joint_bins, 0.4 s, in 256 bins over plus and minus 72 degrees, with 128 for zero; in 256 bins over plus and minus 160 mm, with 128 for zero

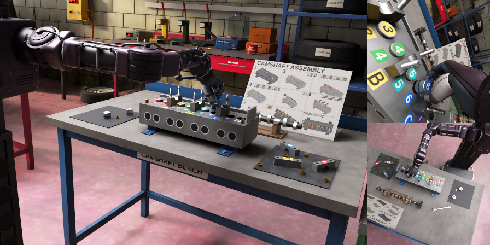R joints 127 95 -127 91 66 -52 -3, 432 -570 136, 0 -38 -93, 100 0 0, 24, tips 12 20 104, 20 56 105, 5 57 105, -9 36 47, -18 35 43. Torso joints 642. Base. Camera -723 -892 445, 89 34 -31, 37 -93 5

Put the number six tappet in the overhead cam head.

127 129 127 126 133 132 123 31 128 128 128 128 128 128 128 128 128 128 128 128 128 128 128 128 128 128 128
